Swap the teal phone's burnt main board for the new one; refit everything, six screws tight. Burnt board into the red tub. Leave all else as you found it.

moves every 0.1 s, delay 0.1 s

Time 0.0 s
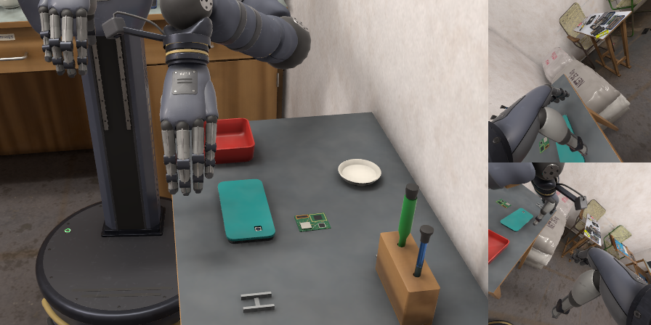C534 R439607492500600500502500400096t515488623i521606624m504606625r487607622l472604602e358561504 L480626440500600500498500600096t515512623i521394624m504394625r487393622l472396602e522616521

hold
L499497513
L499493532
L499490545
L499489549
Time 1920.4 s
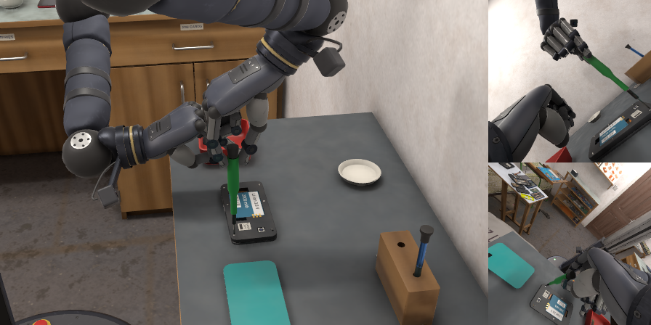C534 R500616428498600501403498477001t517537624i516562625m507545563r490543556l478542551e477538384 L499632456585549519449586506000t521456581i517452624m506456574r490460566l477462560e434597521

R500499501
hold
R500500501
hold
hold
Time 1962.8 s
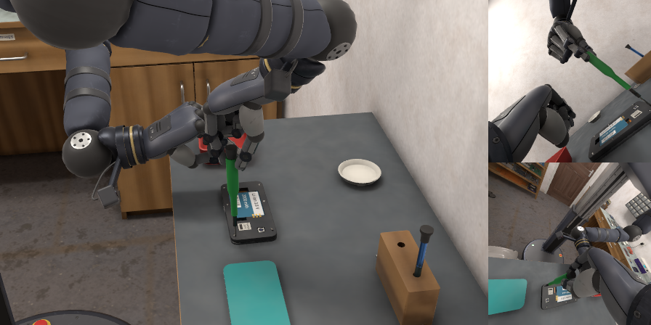C534 R500616427500600502408499538001t518538624i515562625m507545563r490543556l478542551e469541373 L499632456585549519449586506000t521456581i517452624m506456574r490460566l477462560e434597521

R500499501
hold
R500501500
R500501500
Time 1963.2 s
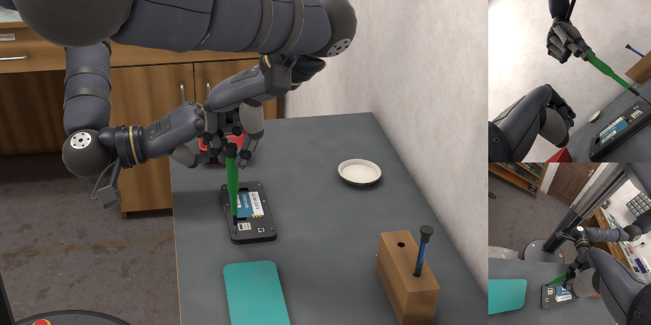C534 R500616427500600502408499538001t518538624i516562625m507545563r490543556l478542551e470540373 L499632456585549519449586506000t521456581i517452624m506456574r490460566l477462560e434597521

Rt501520491
hold
hold
hold
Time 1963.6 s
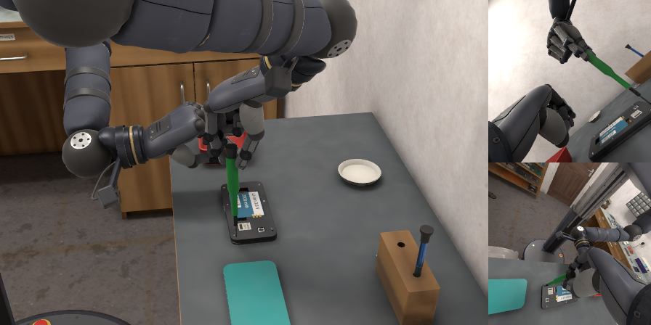C534 R500616427500600502408499538001t518538624i517562625m507545563r490543556l478542551e470540373 L499632456585549519449586506000t521456581i517452624m506456574r490460566l477462560e434597521

hold
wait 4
Rt500520492i503478491
hold
hold
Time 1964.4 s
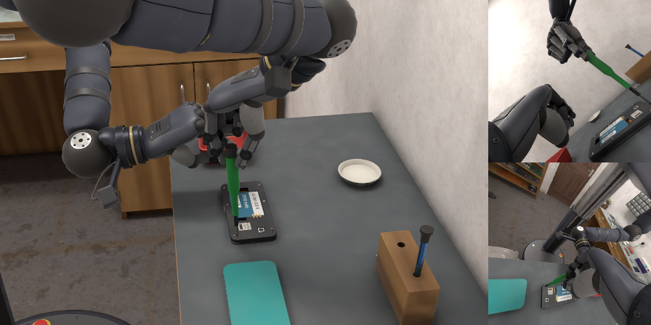C534 R500616427500600502408499538001t517538624i517562625m507545563r490543556l478542551e470541373 L499632456585549519449586506000t521456581i517452624m506456574r490460566l477462560e434597521

hold
hold
hold
hold
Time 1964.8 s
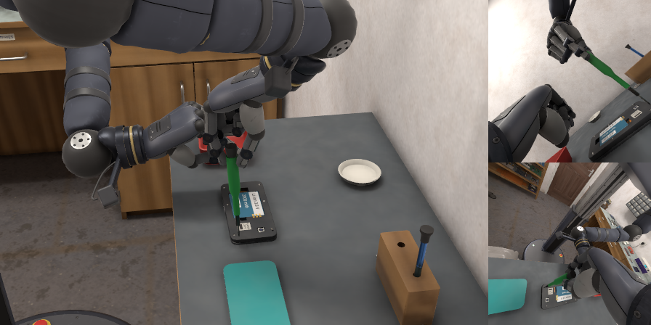C534 R500616427500600502408499538000t515538624i518562625m507545563r490543556l478542551e470541373 L499632456585549519449586506000t521456581i517452624m506456574r490460566l477462560e434597521

Rt504520492
hold
hold
hold
